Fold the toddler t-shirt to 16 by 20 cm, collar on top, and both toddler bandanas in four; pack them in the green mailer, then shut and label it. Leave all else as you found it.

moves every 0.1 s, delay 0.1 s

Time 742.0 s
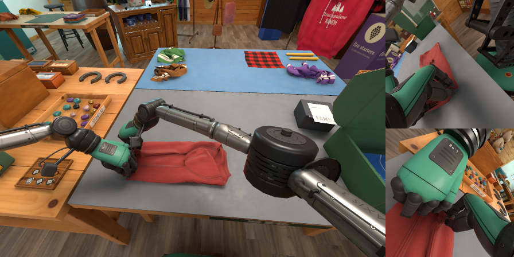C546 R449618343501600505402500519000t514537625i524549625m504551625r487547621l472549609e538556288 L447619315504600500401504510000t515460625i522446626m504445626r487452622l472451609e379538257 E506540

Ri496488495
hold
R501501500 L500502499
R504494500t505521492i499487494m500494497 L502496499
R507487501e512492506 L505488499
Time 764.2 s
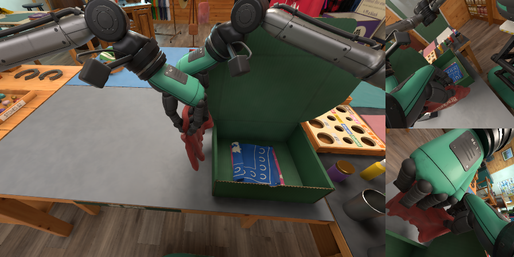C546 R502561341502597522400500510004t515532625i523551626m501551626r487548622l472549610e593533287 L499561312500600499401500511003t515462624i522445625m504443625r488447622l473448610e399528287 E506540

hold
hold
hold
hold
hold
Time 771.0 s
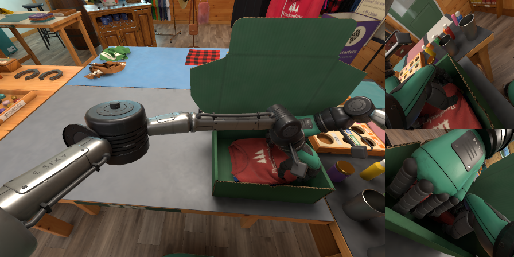C546 R579607336502597523401499511035t515522624i521572625m504572625r487571621l473574609e625546247 L575607306499600500401499513034t515478624i521429625m504428625r487429622l472426609e469551300 E506540

R503487499 L504487499
R501480499 L501481499
R499472498500500501500 L499472498501500501500
R498466498 L497467499501499502500
R498466497500501502500 L495467499500498502500e496480506
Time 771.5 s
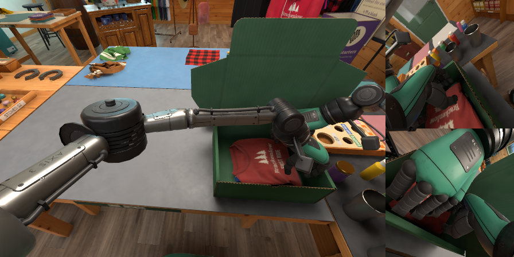C546 R579598335504597522401501511034t515522624i521571625m504572625r487571621l473574609e626543246 L576599306501600500401501511034t515478624i521429625m504428625r487428622l472426609e468547302 E506540

R499470497499502502500 L492470500500497501500
R501474496498503501500 L487474501500497501500
R502476494498504501500 L481476503500496501500
R504478492498506501500 L474478504499495500500
R506480490497506500500 L468479505500495500500
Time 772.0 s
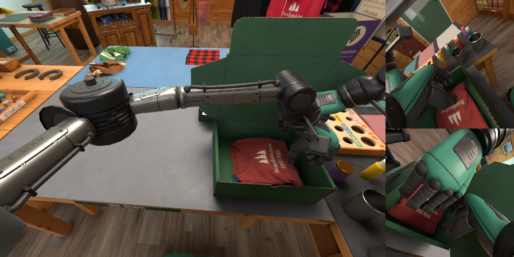C546 R579584333503598520401499516034t515522624i521571625m504572625r487571621l473574609e628539243 L570585307500600500400500506034t515478624i521429625m504428625r487428622l472426609e460540305 E506540

R507481490497506500500 L464480505500496500500
R508482490498506500500 L462481506500496501500e463489503
R509484489498505501500 L460483507499495501500e462490501
R509486488497505501500 L460486507499495501500e462492499
R508489489497506501500 L462489507500495500500e464495497
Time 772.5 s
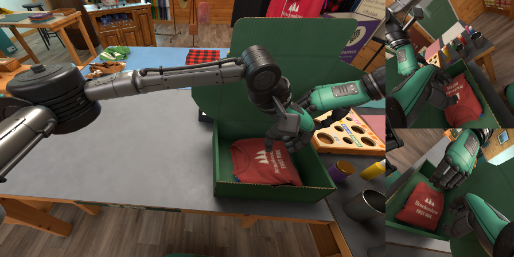C546 R584575328504599516403499526034t515522624i521571625m504572625r487571621l473574609e630536237 L551575310500600500400500497034t515478624i521429625m504428625r487428622l472426609e441536306 E506540

R507490490497506501500 L464490507500495500500
R508491490497507501500 L466491507500494501500
R508492490497507501500 L467492507499494501500
R508493490497508501500 L468492508499493500500
R509494490496508502500 L468494508500493500500
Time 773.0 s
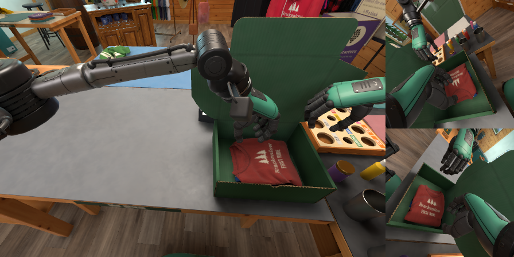C546 R587571322503599511407499537034t515522624i521571625m504572625r487571621l473574609e631533231 L534570313500600500401500487034t515478624i521429625m504428625r487428622l472426609e425534303 E506540

R508494490496507502500 L468495509500493501500
R509494490496507502500 L468495509500493501500
R509495490496507501500 L468495510500493500500e471495486
R509496490496508501500 L467496510500493500500
R509497490497508501500 L467497511500493501500
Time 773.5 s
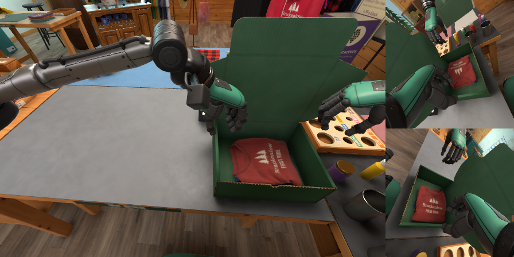C546 R592568317502600504413500549034t515522624i521571625m504572625r487571621l473574609e631530225 L517568318501600501403501475034t515478624i521429625m504428625r487428622l472426609e410533296 E506540

R509498491497507502500 L469498510499494501500
R506499494498504501500 L481499506499496500500
L492499503500498500500
L500500501
hold
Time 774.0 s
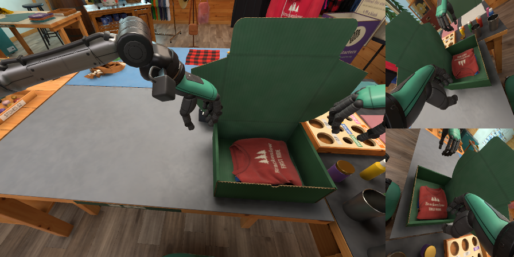C546 R595567314500600500417500556034t515522624i521571625m504572625r487571621l473574609e631529222 L507567321500600500406500467034t515478624i521429625m504428625r487428622l472426609e404533292 E506540

hold
hold
R504497499498503502500t500497500i500503500m500503500r500503500l500503500 L499494500499498499500t500504500i500497500m500497500r500496500l500497500
R510495499497505504500t500491500i500509500m500508500r500509500l500507500 L498489500498495499500t500506500i500494500m500494500r500494500l500494500
R514494499496507505500t500486500i500514500m500514500r500514500l500514500 L498485501497493498500
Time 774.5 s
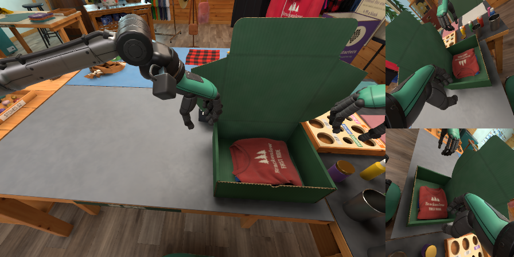C546 R597566313497600498419499559045t515517624i521577625m504577626r487577621l473579609e631529221 L507565322501600499407500463042t515482624i521424625m504424625r487424622l472422609e404533292 E506540

R515494499495507505500t500483500i500516500m500516500r500516500l500513500 L498483501496492498500r500497500
R516493499494508505500t500482500i500517500m500517500r500517500l500513498 L498481502496491497500
R518492499494509506500t500485500i500514500m500514500r500514500l500509497 L498480502496490497500
R519492499494510507500t500491500l500508496 L498479503495489497500
R519492499493511507500 L499477503495488497500
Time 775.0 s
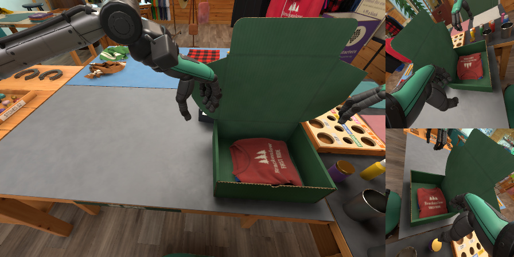C546 R605563313485598489430497571090t515494625i521599625m504599626r487599622l473596606e631528221 L506555323507599491415502448046t515483624i521423625m504422625r487422622l472420609e403530291 E506540

R519492499493511508500 L500477503495488497500e500488500
R518493499492512508500 L499477504495488497500
R518494499492512508500 L499477505495487496500
R516494499492512508500 L499476505494486496500
R514496499493512510500 L499477505494486495500
